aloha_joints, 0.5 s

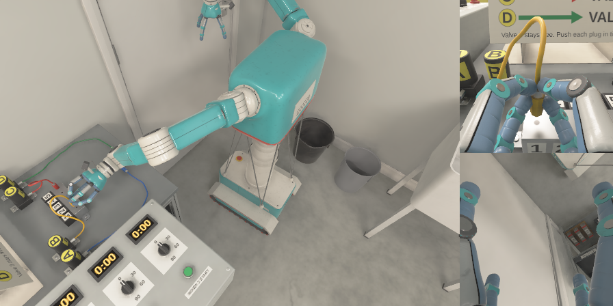R joints 120 42 -74 94 120 -96 -10, 392 -53 275, 0 0 -100, 0 100 0, 126, tips 0 -73 123, 72 0 123, 0 72 123, -72 0 123. L joints 60 101 -100 95 -164 84 89, 334 822 99, 7 99 -10, 71 2 70, 11, tips 0 11 122, 8 0 121, 0 -14 122, -17 0 122. Torso joints 342. Base. Camera -315 883 982, 30 -49 -82, -82 -56 4
[1.053, 1.755, -1.739, 1.658, -2.867, 1.460, 1.559, 0.09, 0.000, 0.011, 0.122, 0.008, 0.000, 0.121, 0.000, -0.014, 0.122, -0.017, 0.000, 0.122, 2.086, 0.733, -1.298, 1.643, 2.103, -1.674, -0.171, 1.00, 0.000, -0.073, 0.123, 0.072, 0.000, 0.123, 0.000, 0.072, 0.123, -0.072, 0.000, 0.123, 0.342, 0.000, 0.000, 0.000]

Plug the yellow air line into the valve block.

[1.044, 1.762, -1.730, 1.656, -2.845, 1.421, 1.590, 0.00, 0.000, -0.002, 0.114, -0.009, 0.000, 0.109, 0.000, 0.007, 0.110, 0.004, 0.000, 0.110, 2.086, 0.733, -1.298, 1.643, 2.102, -1.674, -0.171, 1.00, 0.000, -0.073, 0.123, 0.072, 0.000, 0.123, 0.000, 0.072, 0.123, -0.072, 0.000, 0.123, 0.342, 0.000, 0.000, 0.000]
